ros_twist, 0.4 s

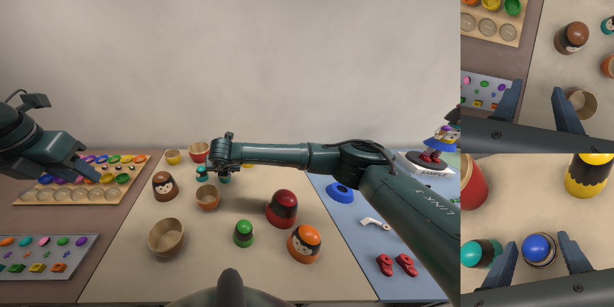R 563 23 853, 58 0 -82, 0 -100 0, 55. L 356 319 1020, 33 0 -94, 1 -100 0, 41. Base. Head 0 36. Camera 117 0 1255, 81 0 -59, 0 -100 0

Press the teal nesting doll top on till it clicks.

right_twist: {linear: {x: -0.001, y: 0.000, z: 0.024}, angular: {x: 0.00, y: 0.00, z: -0.01}}
right_gripper: {position: 0.059}
left_twist: {linear: {x: 0.000, y: 0.000, z: 0.000}, angular: {x: 0.00, y: 0.00, z: 0.00}}
left_gripper: {position: 0.041}
cmd_vel: {linear: {x: 0.000, y: 0.000}, angular: {z: 0.000}}
head: {pan: 0.00, tilt: 0.00}
